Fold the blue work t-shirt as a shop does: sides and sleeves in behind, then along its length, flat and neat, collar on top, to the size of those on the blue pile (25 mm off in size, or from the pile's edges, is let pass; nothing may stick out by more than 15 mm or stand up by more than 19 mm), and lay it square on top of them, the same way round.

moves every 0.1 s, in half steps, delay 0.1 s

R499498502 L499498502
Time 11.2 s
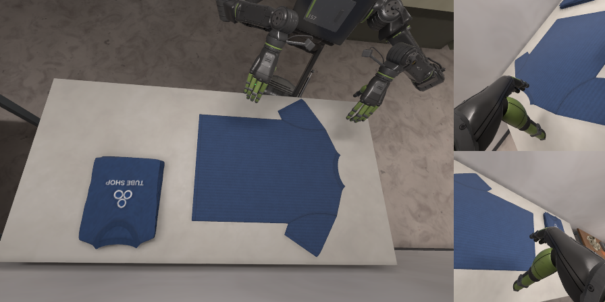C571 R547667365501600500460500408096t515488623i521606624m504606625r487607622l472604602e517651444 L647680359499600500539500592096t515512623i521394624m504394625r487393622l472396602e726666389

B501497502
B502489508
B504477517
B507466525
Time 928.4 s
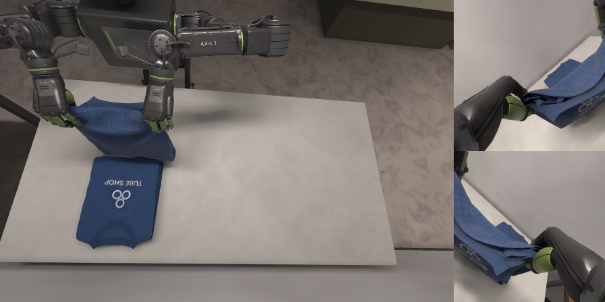C571 R403652316502599483513483402002t516534626i521552626m502549626r487547622l472549609e324623357 L462650315497598483515518597002t515465626i523448626m506447627r487453622l472451610e542612367

R499498502 B505495499
B515486498
B523479496
B523480496
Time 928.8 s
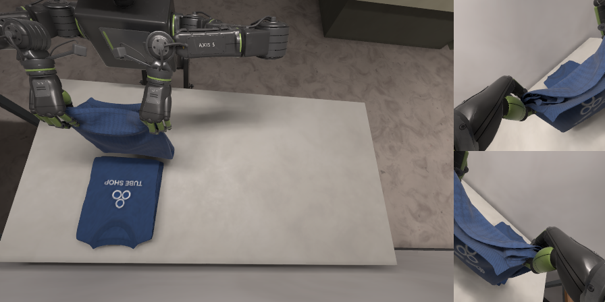C571 R398651312502598482513482402002t516534626i521552626m502549626r487547622l472549609e318623353 L457650311497598482515518597002t515465626i523448626m506447627r487453622l472451610e536612360

B514487497
hold
hold
hold
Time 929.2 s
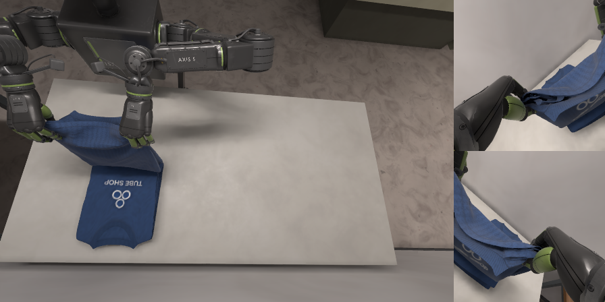C571 R393652307502599483512483402002t516534626i521552626m502549626r487547622l472549609e315622349 L452651305498598483516517597002t515465626i523448626m506447627r487453622l472451610e533613357

hold
hold
hold
hold
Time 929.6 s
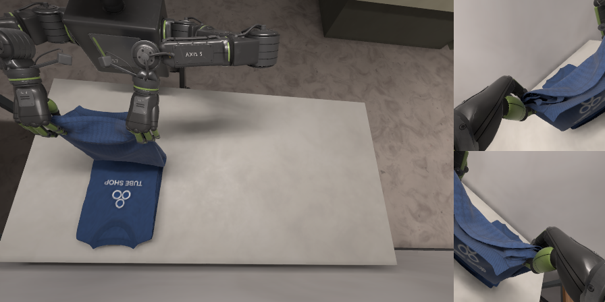C571 R394652307502599483512483402002t516534626i521552626m502549626r487547622l472549609e315623350 L452651306497598483516517597002t515465626i523448626m506447627r487453622l472451610e533612356

hold
hold
R502496505 L502498505
R499500502
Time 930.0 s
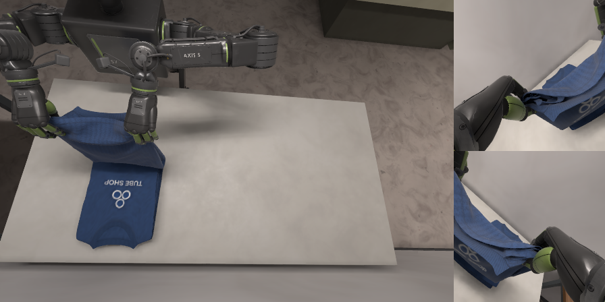C571 R394652307502599483512483402002t516534626i521552626m502549626r487547622l472549609e315623350 L452650306497598482516518597002t515465626i523448626m506447627r487453622l472451610e533612356

R495504502 L497502503
R492504506 L494504506
R492506510 L492506510
R492506512 L493508513500498500500
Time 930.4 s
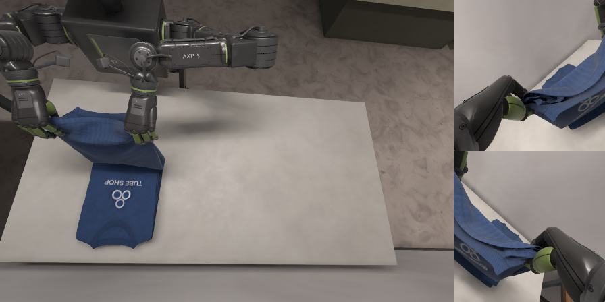C571 R392653308502599483512483402002t516534626i521552626m502549626r487547622l472549609e314624350 L451652307497598483516518597002t515465626i523448626m506447627r487453622l472451610e532612356

R490508511 L493508513
R488508511500502500500 L492510512
R488510511 L490510511
R487510512 L492510512500498500500
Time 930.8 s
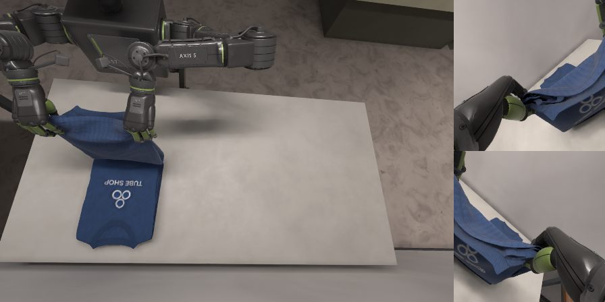C571 R390656310502598483511483402002t516534626i521552626m502549626r487547622l472549609e311625352 L450654309497598483515518597002t515465626i523448626m506447627r487453622l472451610e531612355

R489510513 L492510512
R490508511 L491508514
R490508511 L493508513
R490508509 L494508511
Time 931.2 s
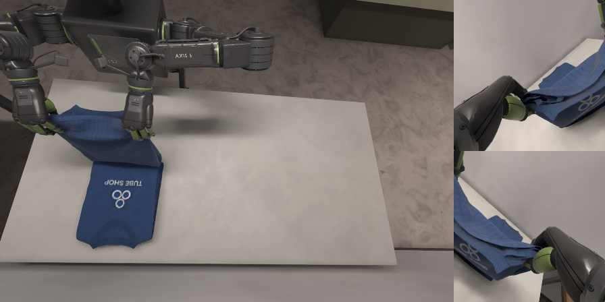C571 R388658312502599483511483402002t516534626i521552626m502549626r487547622l472549609e309627354 L448657311497598482514518597002t515465626i523448626m506447627r487453622l472451610e530611353

R493506508 L495506509500498500500
R494504506500502500500 L495504507
hold
hold
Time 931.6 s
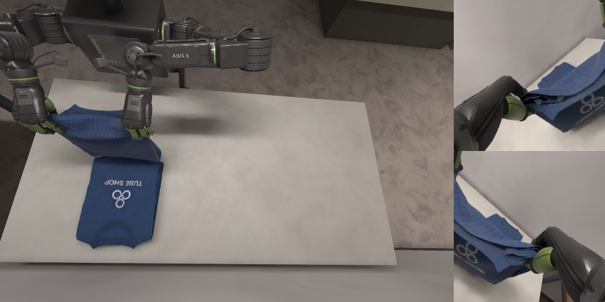C571 R386660313502598483510483402002t516534626i521552626m502549626r487547622l472549609e308628355 L447658312497598482513518597002t515465626i523448626m506447627r487453622l472451610e528611352

hold
hold
L501498503
hold
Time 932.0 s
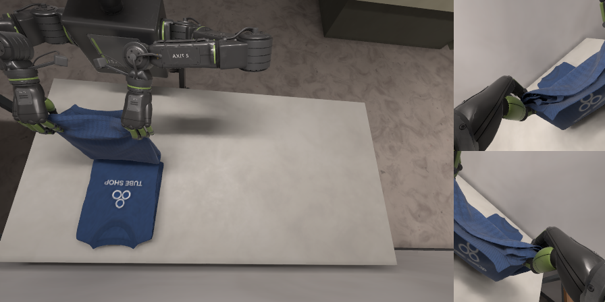C571 R386660313502599483511483402002t516534626i521552626m502549626r487547622l472549609e308628355 L447658312497598482513518597002t515465626i523448626m506447627r487453622l472451610e528611352

L501496503
hold
hold
L501498503
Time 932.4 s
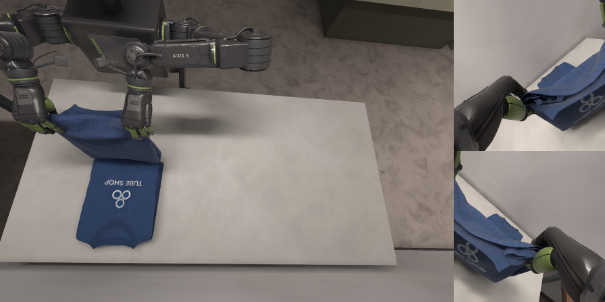C571 R386660313502599483511483402002t516534626i521552626m502549626r487547622l472549609e308628355 L447658312497598482513518597002t515465626i523448626m506447627r487453622l472451610e528611353

hold
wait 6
R499500502 L501500503
R500502500 L500502500
R501504498 L501504498
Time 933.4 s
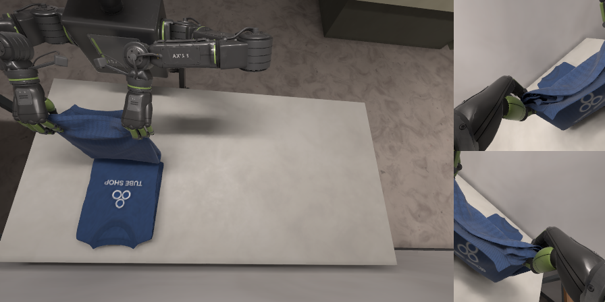C571 R386660313502598483511483402002t516534626i521552626m502549626r487547622l472549609e308629355 L447659312497598482513518597002t515465626i523448626m506447627r487453622l472451610e528611352

R499504497 L501504496
R499504497 L501504496
R499504496 L499504496
R500504494 L499504496
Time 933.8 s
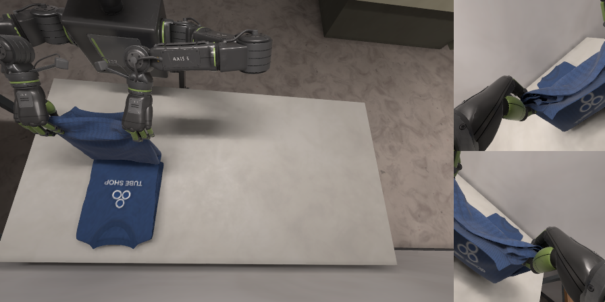C571 R386662312502599483511483402002t516534626i521552626m502549626r487547622l472549609e307629355 L447660311497598482513518598002t515465626i523448626m506447627r487453622l472451610e528612351

R500506494 L500506494
R500506494 L501506492503500499500
R501506492502500501500 L499506491504500499500
R500506489504500501500 L499506491504502499500
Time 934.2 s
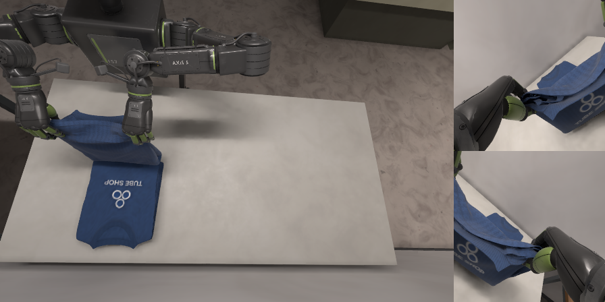C571 R386663310502599484511483402002t516534626i521552626m502549626r487547622l472549609e308631354 L447662309498599484513516598002t515465626i523448626m506447627r487453622l472451610e528613350

R500506489506500502500 L500506489504502499500
R500506489506500500500 L503506486504500499500
R501506485504502499500 L501508485504500499500
R500506483506502500500 L500508481507500498500e494500494
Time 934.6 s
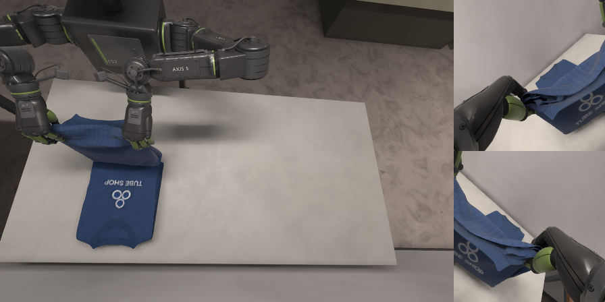C571 R386665306501599488510488401002t516534626i521552626m502549626r487547622l472549609e309632353 L447664305498599488514513598002t515465626i523448626m506447627r487453622l472451610e527614349

R499508478508500501500 L500508477509500499500
R500508475510500501500 L499506472509500499500
R502508471510500501500 L500508470509502499500
R500508470508500503500e510496489 L500510470509502499500
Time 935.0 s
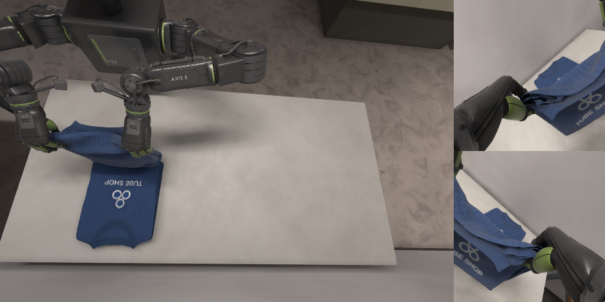C571 R386667301501600495510495401002t516534626i521552626m502549626r487547622l472549609e311633350 L446666299499600495515505599002t515465626i523448626m506447627r487453622l472451610e526615346

R500510470508500503500 L500510470509500499500
R499510472508502501500 L500510470509500499500
R499512472508502501500 L502512471509500499500
R499512472508500501500 L501514473507502498500
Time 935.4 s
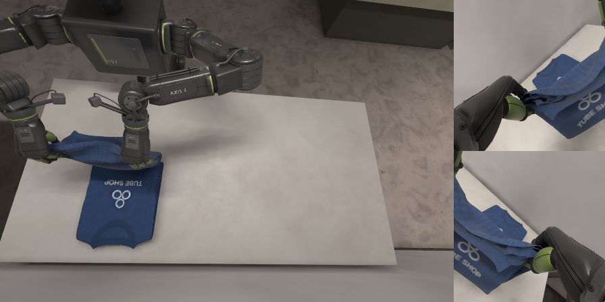C571 R386670294500600502509502400002t516534626i521552626m502549626r487547622l472549609e313633347 L446669292500600502515498599002t515465626i523448626m506447627r487453622l472451610e523617343

R500512475508500501500 L499514474507502498500
R500514477508502501500 L500514475507500498500
R499514478506502500500 L500514477507500498500
R500512481506500502500 L500512481507500498500
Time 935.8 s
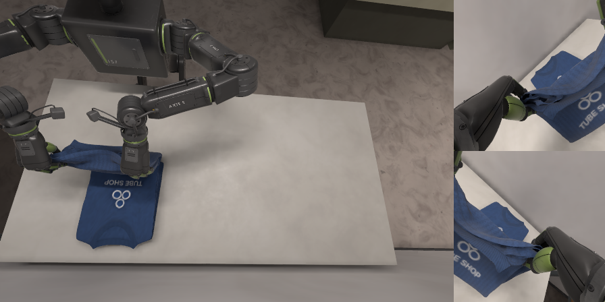C571 R386674288500600508509508401002t516534626i521552626m502549626r487547622l472549609e316634344 L446673286501600508515492598002t515465626i523449626m506447627r487453622l472451610e520620339

R501508485504500501500 L502510484504500499500e488502492
R501504492502500501500 L501504492
L500498500
R499498502500500500500 L501496503500500500500
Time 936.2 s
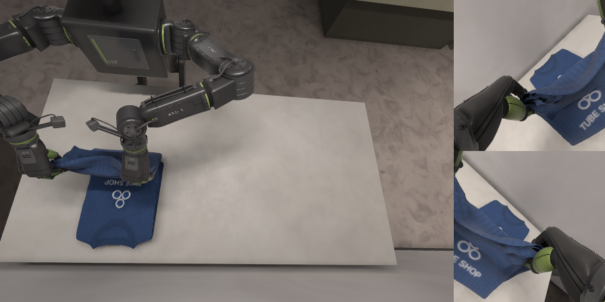C571 R386676286499599510509510401002t516534626i521552626m502549626r487547622l472549609e318635342 L446674284501599510515490598002t514465626i523449626m506447627r487453622l472451610e519620338

L501498503
hold
hold
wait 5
R501496498 L501496498
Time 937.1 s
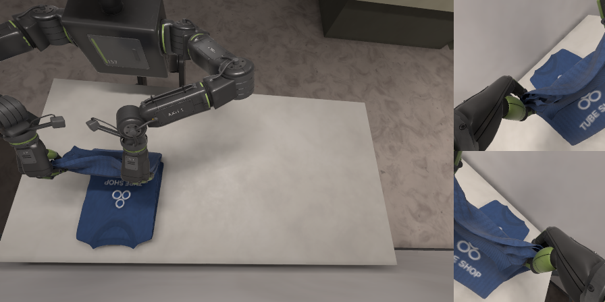C571 R386676286499599510509510401002t516534626i521552626m502549626r487547622l472549609e317635343 L446674284501599510515490598002t514465626i523449626m506447627r487453622l472451610e519620338

R500496494502500501500 L501496492503500499500
R500498489 L500498489
R500498487502500501500 L500498487503502499500
R501498485504500501500 L501498485
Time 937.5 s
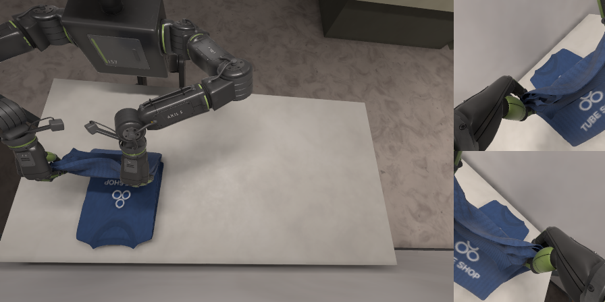C571 R385676283499599512509512401002t516534626i521552626m502549626r487547622l472549609e319635341 L446674281502599512516488598002t514465626i523449626m506447627r487453622l472451610e517620337

R501498485504500499500 L499498485504500499500
R500498483 L500498483
R500496483502500501500 L500498483503500499500
R500496483504500501500 L500498483504500499500
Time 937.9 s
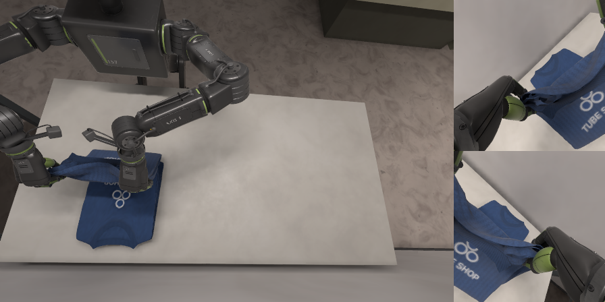C571 R385676279499599514509514401002t516534626i521552626m502549626r487547622l472549609e321635340 L446674277503599514515485598002t514465626i523449626m506447627r487453622l472451610e515621335

R500498483504500501500 L502500484
R500502483504500501500 L502504484504500499500
R500506483504500499500 L502506484504500499500
R500510483504500499500e514498490 L500508483504500499500
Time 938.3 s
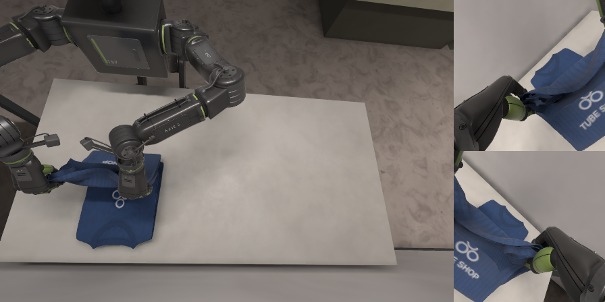C571 R385676275499598518509518402002t516534626i521552626m502549626r487547622l472549609e324636337 L446675273503598518515482597002t514465626i523449626m506447627r487453622l472451610e512623333

R501510485504500501500 L499510485504500499500
R500508487504502501500 L501510485
R500510489504502501500 L502510488503500499500
R499510491504500501500 L501510490503502499500
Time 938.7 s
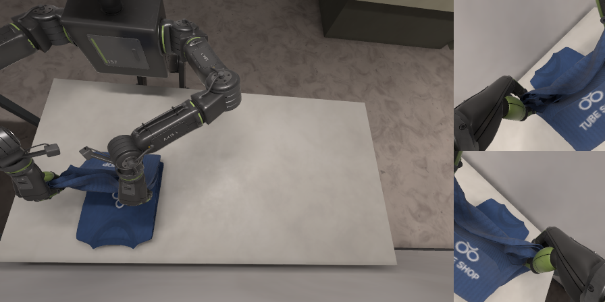C571 R385679272498598521508521403002t516534626i521552626m502549626r487547622l472549609e327636336 L446678270503598521515479597002t514465626i523449626m506447627r487453622l472451610e509625331

R500508494 L500508494503502499500
L501502498
R500498500500500500500
hold
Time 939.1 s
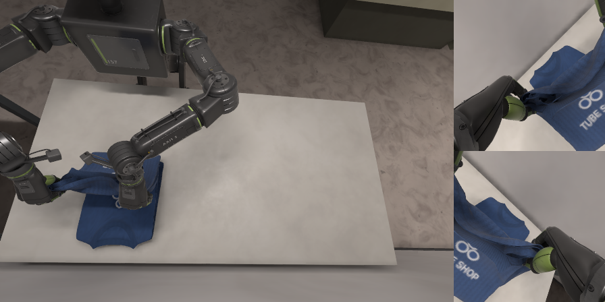C571 R385681271498597522508522403002t516534626i521552626m502549626r487547622l472549609e328637335 L446679268504597522516478596002t514465626i523449626m506447627r487453622l472451610e508626330

hold
hold
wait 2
R500498500 L501498498502500501500
R499498496502500501500 L500498494
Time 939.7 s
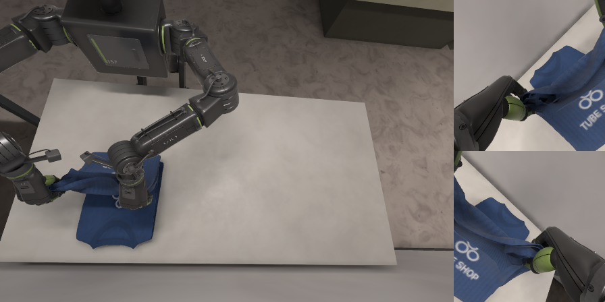C571 R385681270498598522508522403002t516534626i521552626m502549626r487547622l472549609e328637335 L446679268503597522516477596002t514465626i523449626m506447627r487453622l472451610e508626330

R499500491504500501500 L501500492503500499500
R501500492 L501502492504500499500
R500502489504500501500 L500504489504500499500
R498504487504500499500 L500504489503500499500
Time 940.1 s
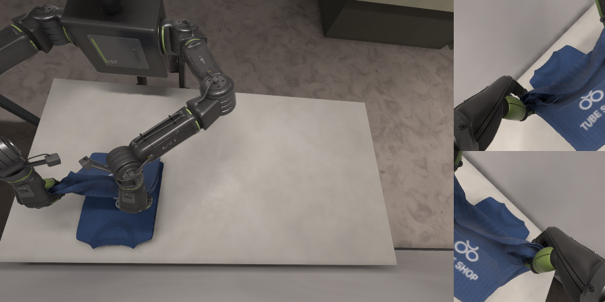C571 R385681268497597525508525403002t516534626i521552626m502549626r487547622l472549609e330637333 L446680266504597525516475595002t514465626i523449626m506447627r487453622l472451610e506627328

R500504487504500499500 L500504487503500499500
R500504487504500501500 L501506485504500499500
R501508485504500501500 L501508485504500499500
R500512483504500499500 L500512483505500498500
